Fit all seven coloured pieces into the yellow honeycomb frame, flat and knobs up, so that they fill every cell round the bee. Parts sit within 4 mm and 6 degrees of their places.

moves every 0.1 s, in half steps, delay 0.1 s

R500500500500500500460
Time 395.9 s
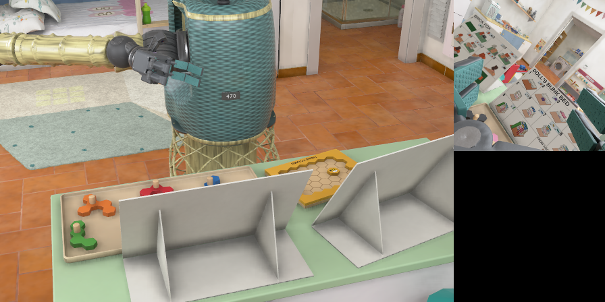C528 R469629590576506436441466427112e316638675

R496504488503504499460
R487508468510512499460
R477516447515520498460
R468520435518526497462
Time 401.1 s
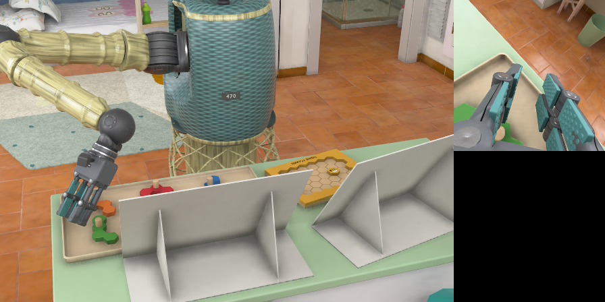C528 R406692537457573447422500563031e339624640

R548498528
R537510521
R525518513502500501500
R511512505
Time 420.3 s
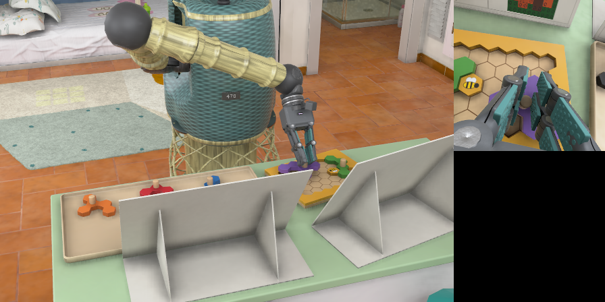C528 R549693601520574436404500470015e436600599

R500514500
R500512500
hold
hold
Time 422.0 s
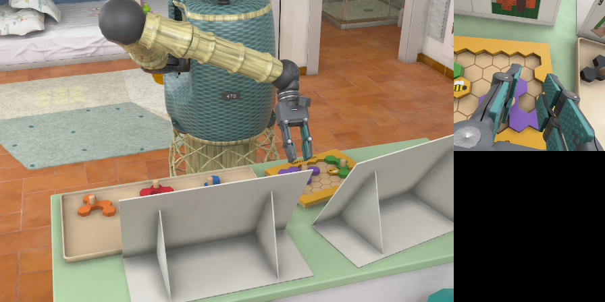C528 R542688600513574434402500481032e431597601

R427490489500538500500
R426494486499538502500
R426498486501540503500
R425500488501540503500e475502503
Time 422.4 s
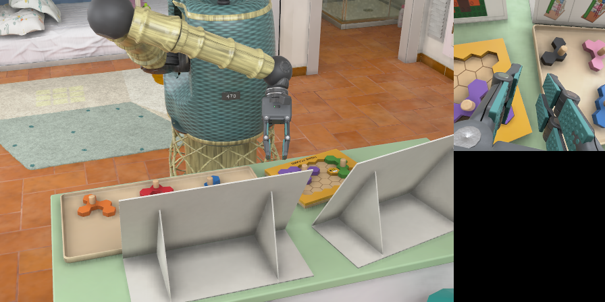C528 R526686597495574433400501509032e425594603

R425500488499538502500
R425502488500538500500
R425502488500538500500
R425502488499538502500
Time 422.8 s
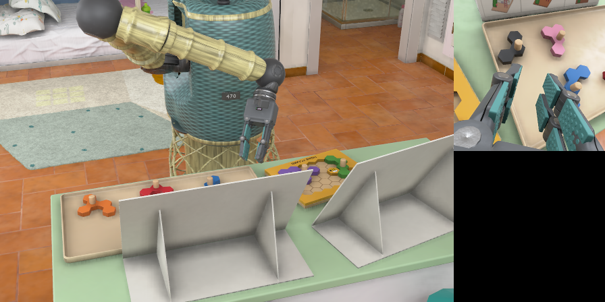C528 R510686594476574438407501537032e417594604

R427504489499538502500
R428506490501538503500e473488513
R433510490501536503500e483474520
R444512491499532502500e487482513
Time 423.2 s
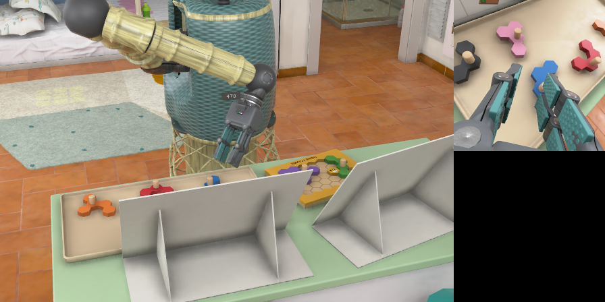C528 R493687592459574447421500561032e409593607

R461518494500524500500
R476522497500516500500
R488514500500510500500
hold
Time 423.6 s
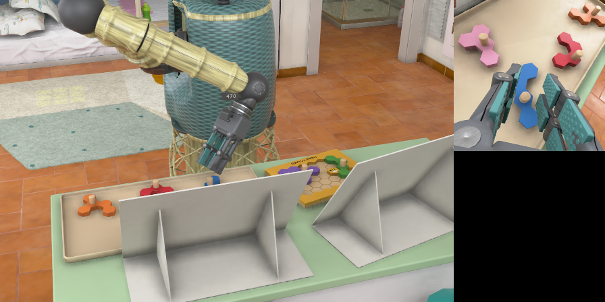C528 R484691590450574455433500575032e407593608

hold
hold
R496516495
R491532492
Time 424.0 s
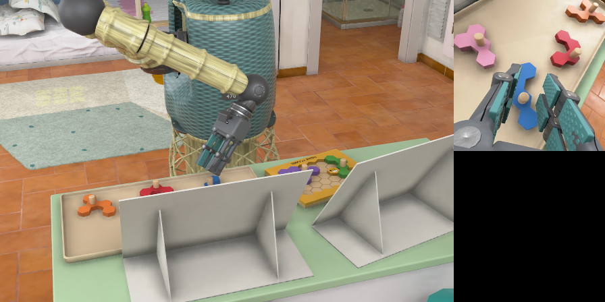C528 R484691590449574456435500576032e407593608

R491534492
R494526494
R497514498
R498504499502498501500
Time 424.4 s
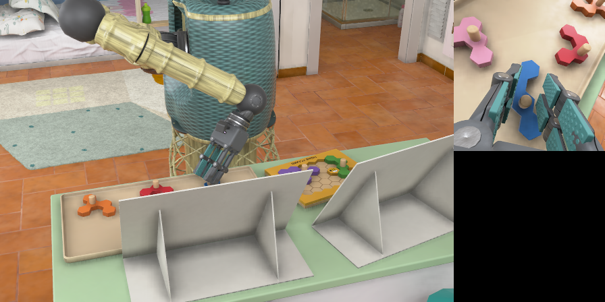C528 R482698589449574456435500576032e407596606

hold
hold
R500498500500500500483
hold
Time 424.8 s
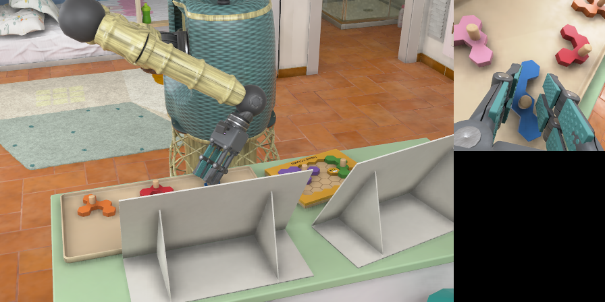C528 R482698588449574456434499575032e407597605

hold
R502500501
hold
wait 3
R500496500
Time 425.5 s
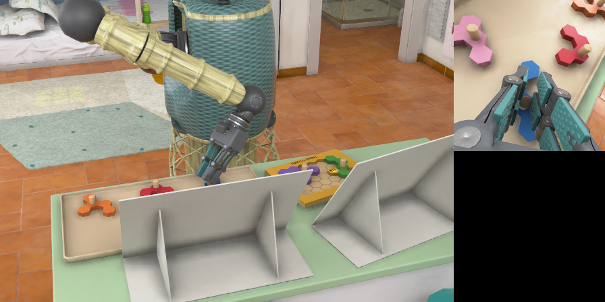C528 R482698588449574456434499575015e407596606

R502478501
R505458503500498500500
R514454504500486500500
R525460506500470500500e488480516
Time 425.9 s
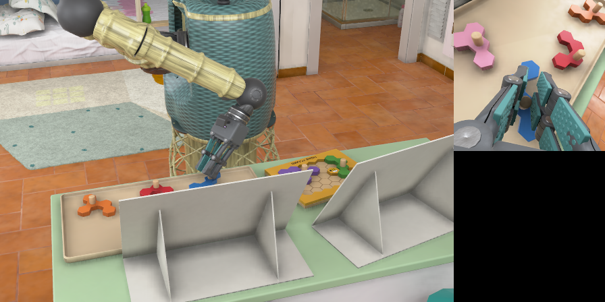C528 R483692589450574455433499574015e406594607

R532470509500464500500e491486511
R537476509500462500500e495486511
R540482511499462502500e499488509
R541486514500462500500
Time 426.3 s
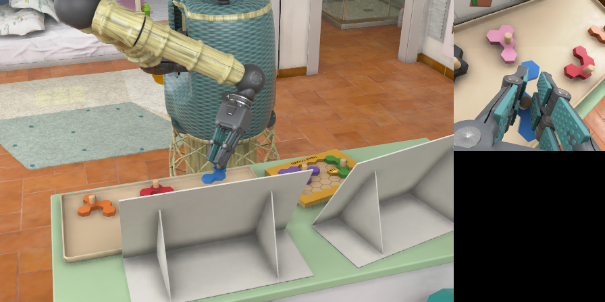C528 R490686591464574443415499553015e404590610

R544490513500462500500
R544492513500464500500
R545496515500462500500
R545496515501462498500
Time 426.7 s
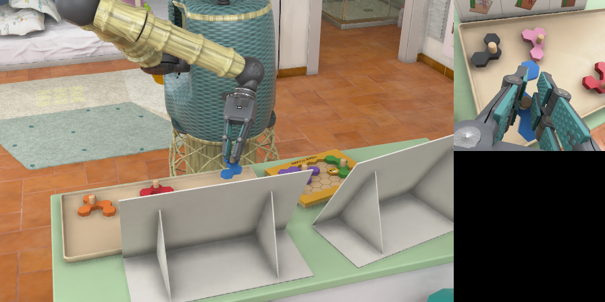C528 R499684594481574435404499527015e405588611

R544498513501462498500
R544498513500462500500
R545500515500462500500
R544500516501462498500
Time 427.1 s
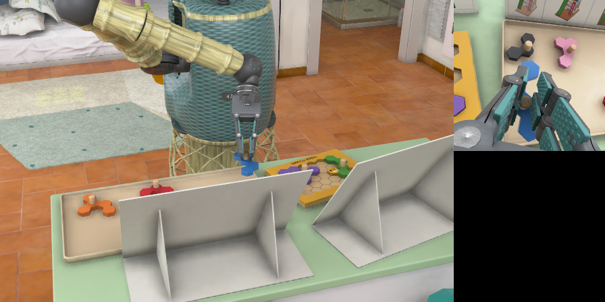C528 R509683597500574433400499498015e404588612

R542500515501462498500
R542500515501462498500
R545500515501462498500
R545500515500462500500
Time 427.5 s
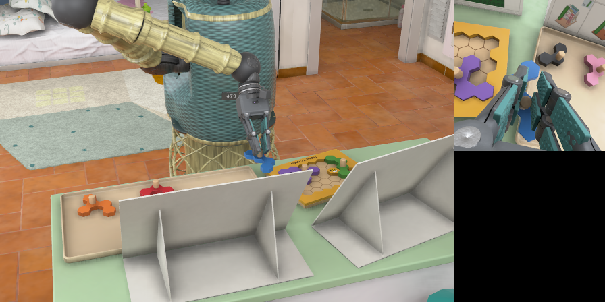C528 R519683600520574436405499469015e402590611

R542500515500462500500
R542500515501462498500
R542500515501462498500
R544500516501462498500
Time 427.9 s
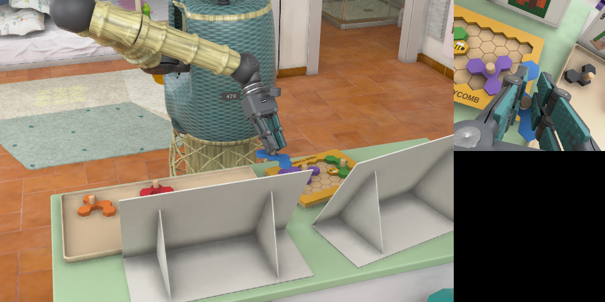C528 R529683604537574444417499444015e401592610

R544500516501462498500
R542500515501462498500e498520492
R542502515501462498500
R542502515501464498500
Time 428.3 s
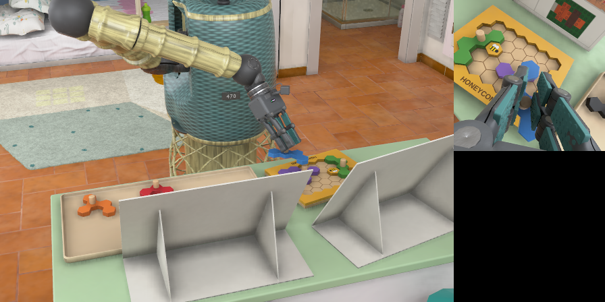C528 R538683608552574457437499422015e400595609

R544502516500464500500
R544502516500462500500
R542504515501462498500
R541504514501462498500
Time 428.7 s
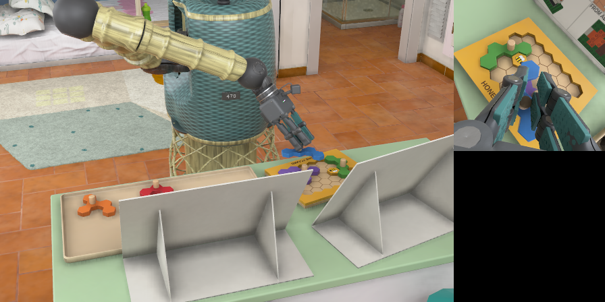C528 R548684611562574473462499408015e403595608

R541508514501462498500
R538510515500464500500e532494494
R527516510500474500500e524502492
R514522504501482498500
